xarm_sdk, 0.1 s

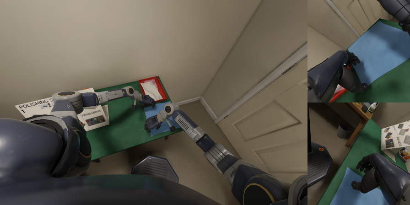R 341 69 54, 0 -1 -100, -48 88 -1, 40, tips 15 19 124, 21 74 125, 4 74 125, -13 75 121, -27 77 109. L 512 150 49, 1 -3 -100, -39 92 -3, 67, tips 15 -6 124, 21 -88 125, 4 -88 125, -13 -88 122, -28 -90 109. Base. Head 12 56. Camera 103 16 758, 55 12 -83, 21 -98 0
right.set_servo_cartesian([341.3, 69.4, 54.1, -179.4, -0.3, -151.1])
right.set_gripper_position(355)
right.move_thumb(14.5, 19.1, 124.4)
right.move_index(20.7, 74.1, 125.3)
right.move_middle(4.0, 74.2, 125.5)
right.move_ring(-12.5, 74.7, 121.4)
right.move_little(-27.3, 77.0, 109.0)
left.set_servo_cartesian([512.3, 150.1, 49.5, -178.3, -0.1, -157.2])
left.set_gripper_position(595)
left.move_thumb(14.7, -5.7, 124.4)
left.move_index(21.2, -87.7, 125.5)
left.move_middle(3.5, -88.0, 125.2)
left.move_ring(-12.7, -88.2, 121.6)
left.move_little(-27.6, -89.8, 109.0)
base.move(0.0, 0.0, 0.0)
head.move(12.0, 56.0)

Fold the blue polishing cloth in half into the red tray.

right.set_servo_cartesian([337.1, 75.3, 39.5, -179.5, -0.1, -151.1])
right.set_gripper_position(358)
right.move_thumb(14.7, 18.8, 124.4)
right.move_index(20.7, 74.3, 125.3)
right.move_middle(4.0, 74.3, 125.5)
right.move_ring(-12.5, 74.7, 121.3)
right.move_little(-27.3, 77.1, 109.0)
left.set_servo_cartesian([510.7, 153.4, 35.6, -178.4, -0.2, -157.2])
left.set_gripper_position(605)
left.move_thumb(14.8, -5.0, 124.4)
left.move_index(21.2, -88.3, 125.4)
left.move_middle(3.6, -88.6, 125.2)
left.move_ring(-12.7, -89.2, 121.6)
left.move_little(-27.7, -90.0, 109.2)
